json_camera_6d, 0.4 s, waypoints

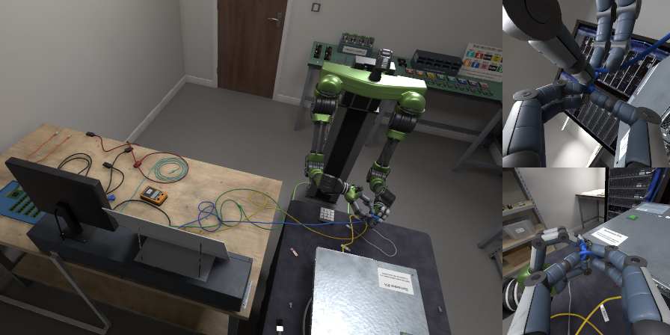R 542 211 1327, 59 75 -29, -77 43 -47, 16, tips 0 -17 145, 12 16 147, -12 16 146. L 576 234 1303, -34 12 -93, -51 81 29, 7, tips 0 13 129, 12 -10 129, -12 -12 130. Base. Camera 2107, 8 -70 -70
{"right": {"position": [0.542, 0.211, 1.327], "rotation": [0.231, -0.502, -0.834, -0.773, 0.426, -0.470], "gripper": 0.016, "thumb": [0.000, -0.017, 0.145], "index": [0.012, 0.016, 0.147], "middle": [-0.012, 0.016, 0.146]}, "left": {"position": [0.576, 0.234, 1.303], "rotation": [-0.789, -0.578, 0.210, -0.514, 0.807, 0.290], "gripper": 0.007, "thumb": [0.000, 0.013, 0.129], "index": [0.012, -0.010, 0.129], "middle": [-0.012, -0.012, 0.130]}, "base": [0.000, 0.000, 0.000]}

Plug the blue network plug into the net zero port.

{"right": {"position": [0.556, 0.223, 1.322], "rotation": [0.219, -0.509, -0.833, -0.780, 0.421, -0.463], "gripper": 0.018, "thumb": [0.000, -0.018, 0.146], "index": [0.012, 0.016, 0.147], "middle": [-0.012, 0.016, 0.147]}, "left": {"position": [0.575, 0.233, 1.303], "rotation": [-0.786, -0.582, 0.209, -0.518, 0.805, 0.291], "gripper": 0.000, "thumb": [0.000, 0.002, 0.123], "index": [0.012, -0.003, 0.124], "middle": [-0.012, -0.002, 0.124]}, "base": [0.000, 0.000, 0.000]}
